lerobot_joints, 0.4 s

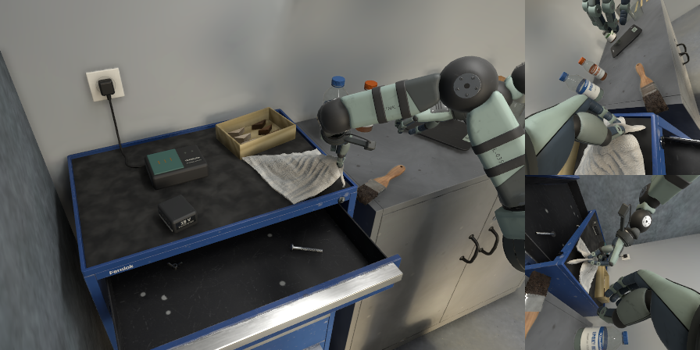R joints 143 8 66 114 35 18 -48, 478 109 273, 57 4 -82, 40 86 31, 18, tips 13 25 104, 18 55 105, 3 57 105, -10 57 102. L joints 141 3 -37 89 -67 -25 -35, 530 267 201, -1 1 -100, -62 78 1, 0, tips 14 -35 104, 14 -47 106, 5 -38 53, -8 -36 47. Torso joints 702. Camera -87 864 806, 68 -41 -61, -51 -86 0
{"right_j1.pos": 142.9, "right_j2.pos": 8.3, "right_j3.pos": 66.3, "right_j4.pos": 113.8, "right_j5.pos": 35.0, "right_j6.pos": 18.1, "right_j7.pos": -47.9, "right_grip.pos": 23, "right_thumb_x.pos": 12.8, "right_thumb_y.pos": 24.9, "right_thumb_z.pos": 104.1, "right_index_x.pos": 17.6, "right_index_y.pos": 54.8, "right_index_z.pos": 104.9, "right_middle_x.pos": 3.4, "right_middle_y.pos": 56.6, "right_middle_z.pos": 105.0, "right_ring_x.pos": -10.4, "right_ring_y.pos": 57.0, "right_ring_z.pos": 102.3, "left_j1.pos": 141.2, "left_j2.pos": 3.3, "left_j3.pos": -37.1, "left_j4.pos": 89.3, "left_j5.pos": -66.6, "left_j6.pos": -25.3, "left_j7.pos": -34.8, "left_grip.pos": 0, "left_thumb_x.pos": 13.9, "left_thumb_y.pos": -34.5, "left_thumb_z.pos": 103.9, "left_index_x.pos": 14.0, "left_index_y.pos": -47.4, "left_index_z.pos": 105.9, "left_middle_x.pos": 5.2, "left_middle_y.pos": -37.8, "left_middle_z.pos": 53.0, "left_ring_x.pos": -8.5, "left_ring_y.pos": -36.2, "left_ring_z.pos": 46.7, "t1.pos": 701.6}

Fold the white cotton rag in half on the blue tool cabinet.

{"right_j1.pos": 138.8, "right_j2.pos": 12.1, "right_j3.pos": 62.3, "right_j4.pos": 116.4, "right_j5.pos": 19.8, "right_j6.pos": 21.7, "right_j7.pos": -72.0, "right_grip.pos": 28, "right_thumb_x.pos": 12.2, "right_thumb_y.pos": 22.1, "right_thumb_z.pos": 105.1, "right_index_x.pos": 17.6, "right_index_y.pos": 56.9, "right_index_z.pos": 105.4, "right_middle_x.pos": 3.4, "right_middle_y.pos": 56.7, "right_middle_z.pos": 105.1, "right_ring_x.pos": -10.4, "right_ring_y.pos": 56.9, "right_ring_z.pos": 102.3, "left_j1.pos": 142.1, "left_j2.pos": 3.3, "left_j3.pos": -37.3, "left_j4.pos": 89.1, "left_j5.pos": -67.0, "left_j6.pos": -25.8, "left_j7.pos": -34.1, "left_grip.pos": 0, "left_thumb_x.pos": 16.3, "left_thumb_y.pos": -61.8, "left_thumb_z.pos": 88.8, "left_index_x.pos": 19.4, "left_index_y.pos": -17.0, "left_index_z.pos": 87.8, "left_middle_x.pos": 5.2, "left_middle_y.pos": -37.9, "left_middle_z.pos": 53.1, "left_ring_x.pos": -8.5, "left_ring_y.pos": -36.4, "left_ring_z.pos": 47.4, "t1.pos": 702.4}
